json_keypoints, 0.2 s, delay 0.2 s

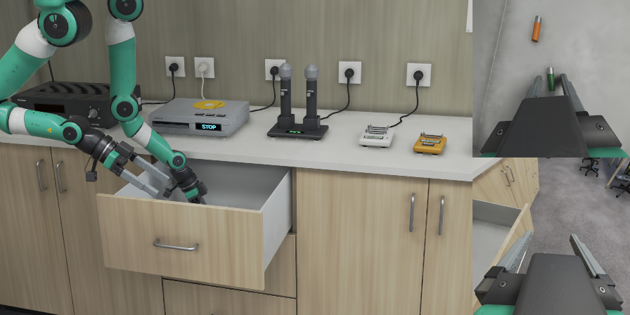R 191 -199 334, 83 0 -56, 0 -100 0, 80. L 204 259 17, 43 7 -90, 16 -99 0, 38. Base. Camera 667 -1587 916, -19 92 -34, 98 18 -4
{"right": {"points": [92.0, -199.6, 401.2, 190.9, -149.4, 333.5, 191.3, -249.4, 333.7]}, "left": {"points": [152.8, 250.3, 125.3, 208.7, 230.0, 17.1, 199.2, 287.7, 17.1]}, "base": [0.0, 0.0, 0.000]}

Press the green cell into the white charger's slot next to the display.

{"right": {"points": [91.9, -199.8, 401.2, 190.8, -149.6, 333.5, 191.2, -249.6, 333.6]}, "left": {"points": [152.6, 251.1, 123.8, 205.1, 249.6, 15.5, 201.8, 269.8, 15.5]}, "base": [-0.2, 0.2, 0.000]}
